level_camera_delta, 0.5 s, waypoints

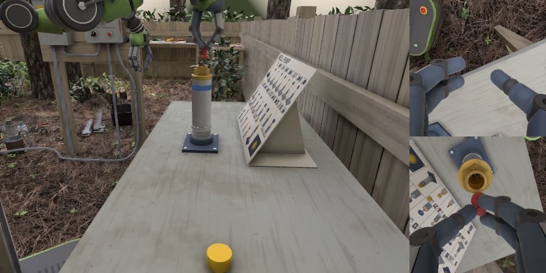R 4 54 865, -5 100 5, -90 -6 43, 2, tips 0 -10 146, 12 9 147, -12 9 147. L -265 173 1226, 0 100 0, 57 0 82, 29, tips 0 24 145, 12 -23 147, -12 -23 146. Base. Camera 365, 0 37 93, 100 -1 0

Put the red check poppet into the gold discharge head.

R496507490500499500498t500503499i500498499m500498499 L500500500500500500501t500501500i500499500m500499500
